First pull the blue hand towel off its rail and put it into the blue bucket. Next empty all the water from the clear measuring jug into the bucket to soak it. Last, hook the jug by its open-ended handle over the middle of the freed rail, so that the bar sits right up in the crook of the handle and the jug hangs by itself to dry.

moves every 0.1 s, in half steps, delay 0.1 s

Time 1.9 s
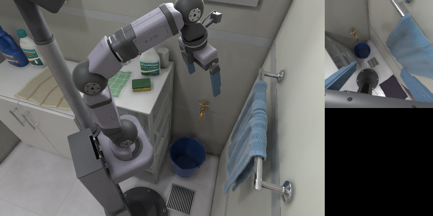C550 R538621385528595511550495414128e454590357

hold
R502500498498498500500
R504500499496496499500
R511502496494490499500
R515502492490484499496
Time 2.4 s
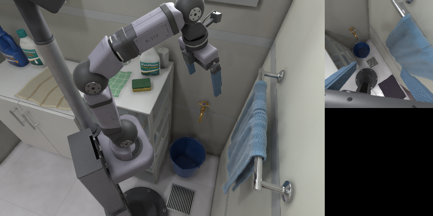C550 R539621385528595510553493416128e455590357

R520504489486478498500
R522504487482472497500
R524504485480468497500
R523506483480468497495
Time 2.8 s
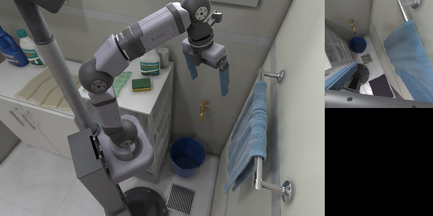C550 R544622382529596503569482429124e459589358

R521506483480468497500
R517504480481468495500
R515504482481468495500
R515504480481468495496
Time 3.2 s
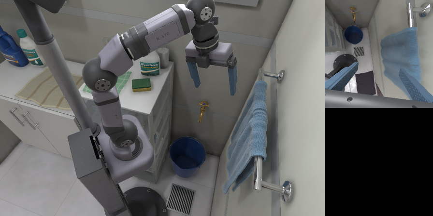C550 R548623378532595497582471451119e460589359

R517504482480468497500
R515502482480468497497
R515502482480468497500
R515502482481468495500
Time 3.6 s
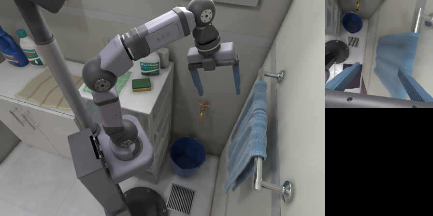C550 R551624375535593492590464474112e460589359

R515502480480468497500
R515502482480468497496
R517502482480468497500
R517500484480470497500
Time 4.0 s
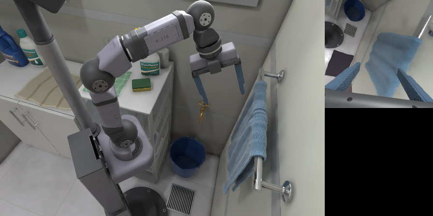C550 R554624370540591487592460502108e459589358

R518500485480470497500
R518502487478468499495
R518500487478468499500
R520500487480468499500
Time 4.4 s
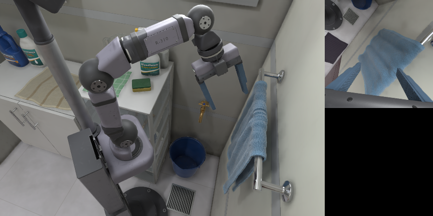C550 R558625367545588483587461529103e458589358

R522500487480468499500
R522500487480470499496
R522498487478470499500
R524498489478470501497
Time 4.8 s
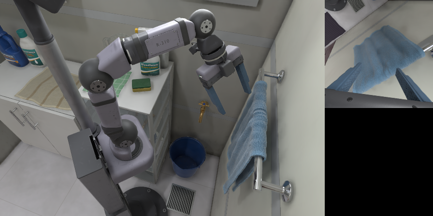C550 R563624364550585481577467555099e458589358

R524500489480470501500
R526500490480468501500
R526498490478468501500
R524498491478470501496
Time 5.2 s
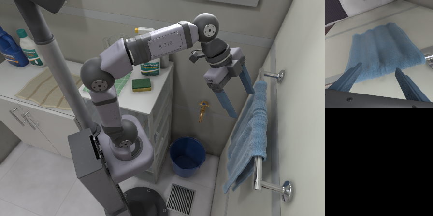C550 R568624362554582480562478576096e459589359

R524500491478470499500
R524500491478470499500
R522498491480472499500
R517498494484476502500
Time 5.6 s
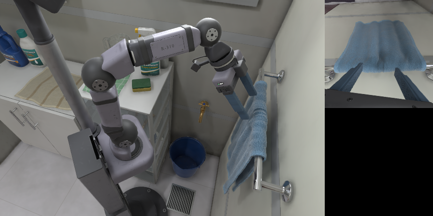C550 R574624360559578479541494591092e460589359

R513500496488482500500
R509500497492490499497
R502500498496494499497
hold
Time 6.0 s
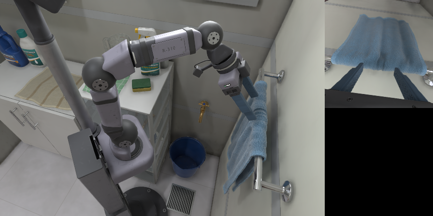C550 R576624359561577480532500595089e460589359

R500500500500500500500
hold
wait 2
R502500500
R504504499
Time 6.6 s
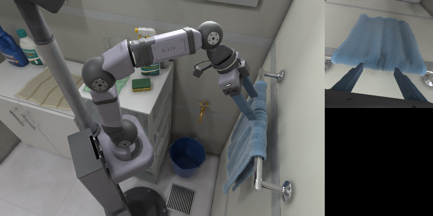C550 R576624359561577480532500595089e460589359

R506508499
R509512497
R513516496
R515520494
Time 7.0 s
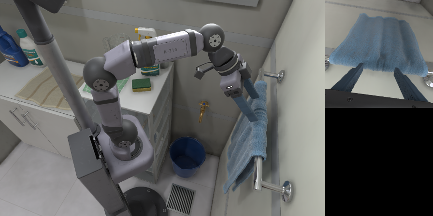C550 R577626359561577480532500595089e461589359

R517522494
R515520496
R512516498
R510514498
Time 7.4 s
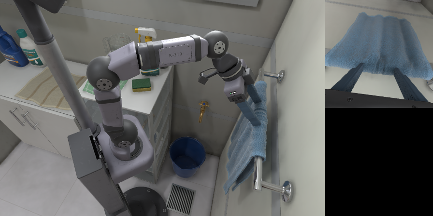C550 R581630358561577480532500595089e464589360

R507510497
R509512497
hold
hold
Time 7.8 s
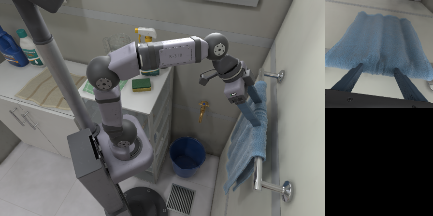C550 R581631358562576480532500595089e464589360

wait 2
R506508499500500502495
R504506499500500502490
R504504499500500502490
R502504498500500502490
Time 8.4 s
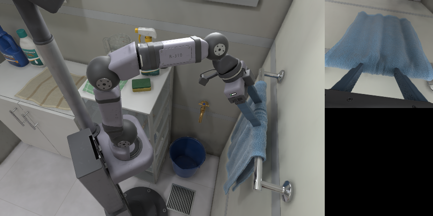C550 R581631358561576480532500595089e464589360

hold
R504506499500500500490
R504506499500500500490
R502504498500500502490
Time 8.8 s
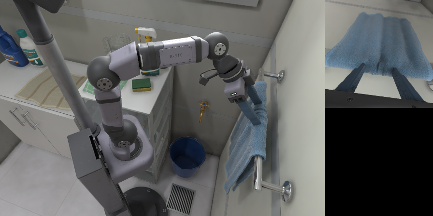C550 R581631358561576480532500595069e464589360

R504506499500500502490
R504504499500500500490
R504504499500500500490
R504506499500500502490
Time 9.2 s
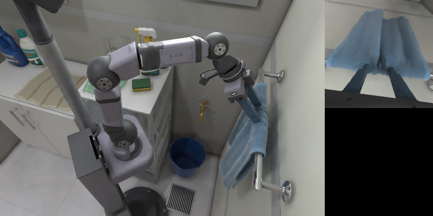C550 R581631358561576480532499595050e464589360

R504504499500500502490
R504504499500500500490
R504504499500500500490
R504504499500500500490
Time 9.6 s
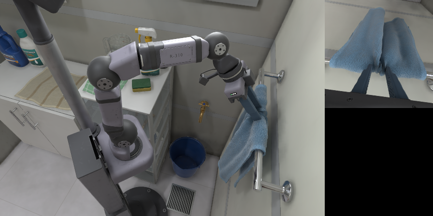C550 R581631358561577480532500595039e464589360

R504504499500500500490
R504504499500500500490
R502506498498500502490
R502506498500500502490
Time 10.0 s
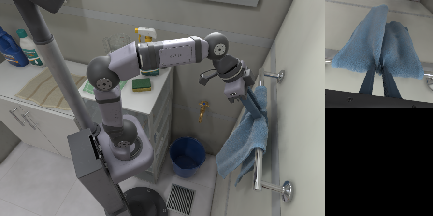C550 R581631358561576480532499595015e464589360

R504506499500500502493
R504504499500500500493
R504504499500500500494
R504506499500502500494
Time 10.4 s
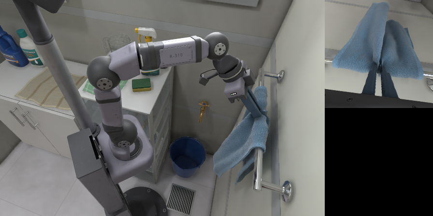C550 R581631358561576480531500595012e464589360

R502506498500502502494
R502504498500500502500
hold
hold
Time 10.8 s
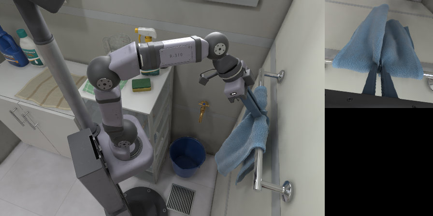C550 R581631358561577480532500595012e464589360

hold
hold
hold
R501498504
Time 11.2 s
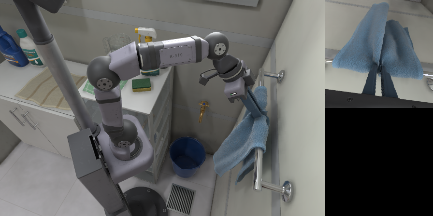C550 R581631358561577480532500595012e464589360

R498490512502500500500
R492474525502500498500
R482458540505498497500
R472442552507498495500
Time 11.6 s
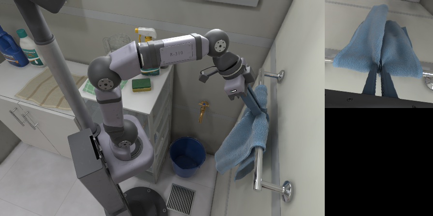C550 R580628360561577480532499595012e463589360

R463432559509498495500
R457430560511498496500
R451430557511498496500
R445430554513496496500
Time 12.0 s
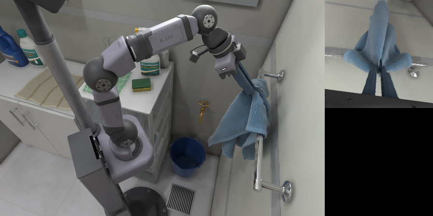C550 R573615372564575485530493595012e461589359

R442434552515496496500
R442444552517496496500
R445454554518496499500
R455466560520496501500
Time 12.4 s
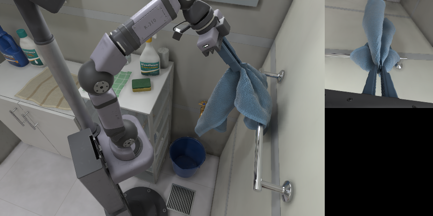C550 R561601384567574494528483595012e458589356

R462478567522494501500
R471492572524494502500
R478500580526494504500
R485514589527494506500
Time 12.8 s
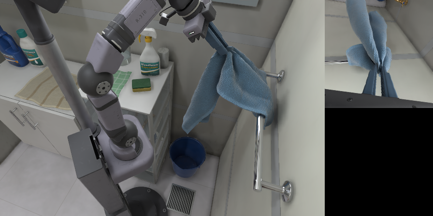C550 R552596398566575507525470592011e458589355

R491524598527492506500
R491530602529494508500
R487530599529494510500
R485526585525496510500
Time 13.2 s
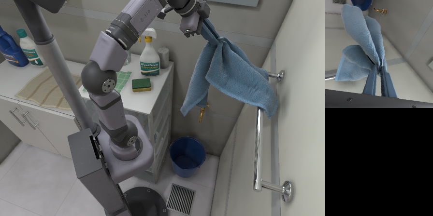C550 R549600418561575524523454586011e461589356

R486520569521498509500
R487514547515498506500
R492508527512498504500
R496502512
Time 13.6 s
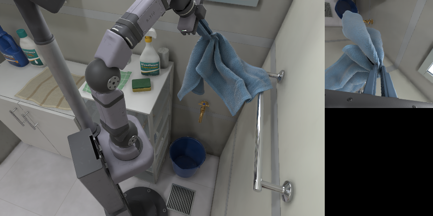C550 R546605433556575536525444579011e463589358

hold
hold
hold
hold
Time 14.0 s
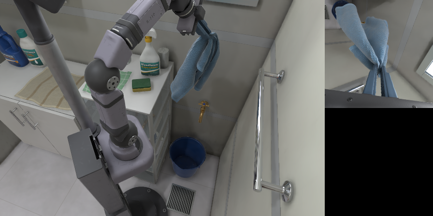C550 R546605434555574538525442577011e462589357

hold
hold
R500500500502500500500
hold
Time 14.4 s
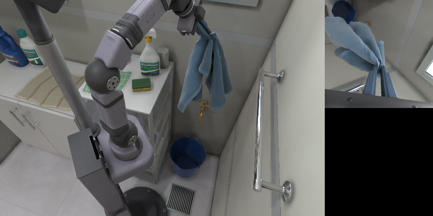C550 R546605434555574538525442577011e462589357

hold
hold
hold
hold
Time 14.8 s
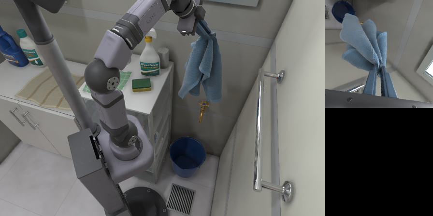C550 R546605434555574538525442577011e462589357

hold
hold
hold
hold
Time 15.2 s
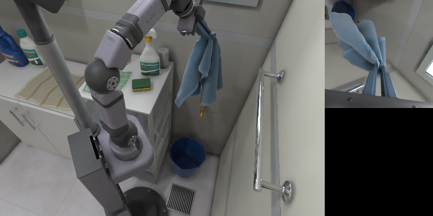C550 R546605434555574538525442577011e462589357

hold
hold
hold
hold
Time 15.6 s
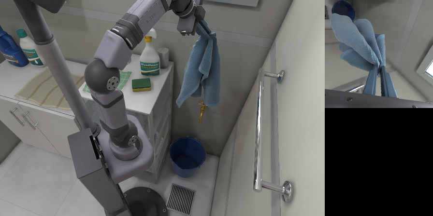C550 R546605434555574538525442577011e462589357

hold
R500504500
R500510500e500512500
R500520500e502524502
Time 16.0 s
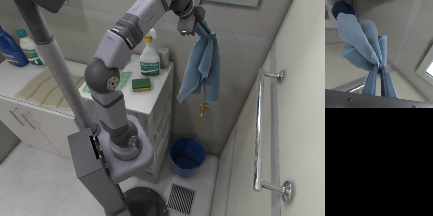C550 R546606434555574538525442577011e462589357

R500528500e502532502
R500536500e500538500
R500544500e500542500
R500550500e496544497
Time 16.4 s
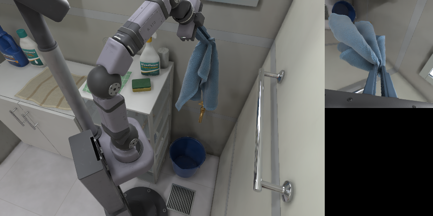C550 R546613434555574538525442577011e462598357

R500552500e497542495
R500548500e498542498
R498542500e500542500
R498540500e500542500
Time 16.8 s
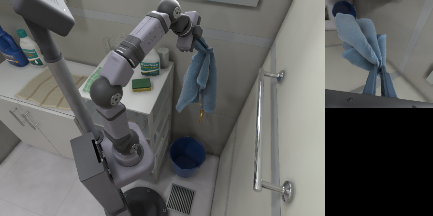C550 R546623434555574538525442577011e462605357

R500542500e500542500
R500544500e500542500
R500544500e500542500
R500540500e500542500
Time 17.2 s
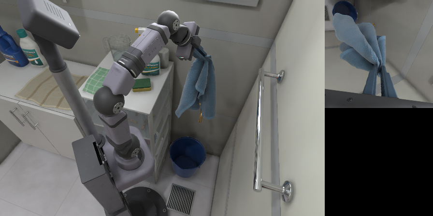C550 R546632434555574538525442577011e462614357

R500540500e500542500
R500540500e500542500
R500542500e500542500
R500540500e500542500
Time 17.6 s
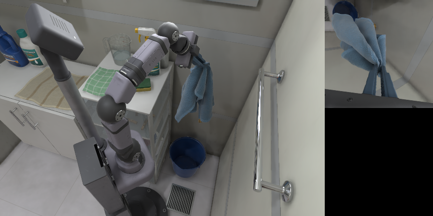C550 R546643434555574538525442577011e462626357

R500540500e500542500
R500542500e500542500
R500544500e500542500
R500542500e500542500
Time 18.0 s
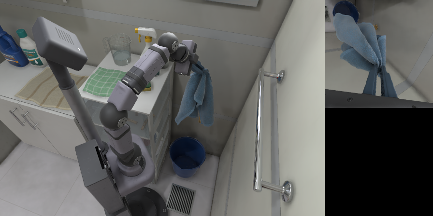C550 R546651434555574538525442577011e462633357

R500540500e500542500
R498542500e500542500
R500544500e500544500
R500542500e500544500
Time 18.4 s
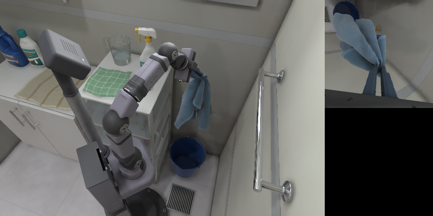C550 R546660434555574538525442577011e462642357

R500542500e500544500
R500540500e500542500
R500538500e500542500
R500536500e502542502
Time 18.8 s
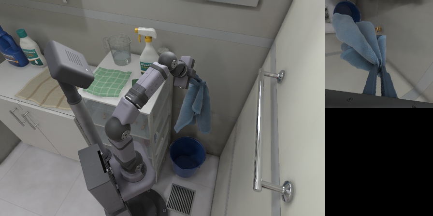C550 R546669434555574538525442577011e462651357

R500528500e503538505
R500518500e502526502
R500508500
hold
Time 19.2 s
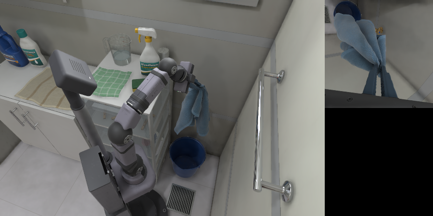C550 R546675434555574538525442577011e463659358

hold
hold
hold
hold
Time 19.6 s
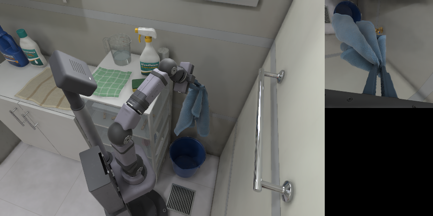C550 R546676434555574538525442577011e462659357

hold
hold
R500506500e500508500
R500516500e500518500
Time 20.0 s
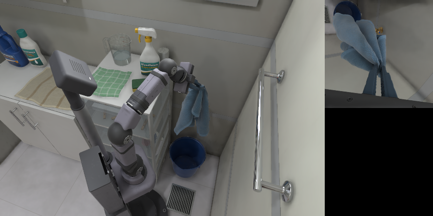C550 R546676434555574538525442577011e462659357

R500526500e500526500
R500532500e500532500
R500538500e500540500
R500546500e498544498
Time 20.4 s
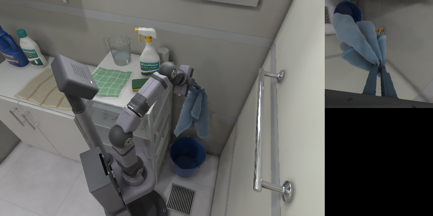C550 R546681434555574538525442577011e462665357

R500554500e497544495
R500552500e497542495
R498542500e498540498
R498540500e500542500
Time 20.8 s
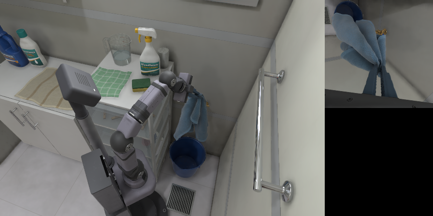C550 R546692434555574538525442577011e462674357

R500544500e500544500
R500546500e500544500
R500540500e500542500
R500540500e500542500
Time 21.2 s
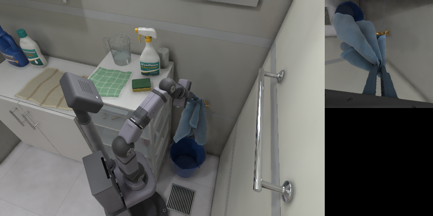C550 R546701434555574538525442577011e462683357

R500540500e500542500
R500544500e500542500
R500544500e500542500
R500542500e500542500
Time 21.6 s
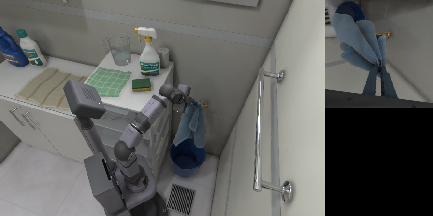C550 R546710434555574538525442577011e462693357

R500540500e500542500
R500540500e500542500
R500540500e500542500
R500542500e500542500
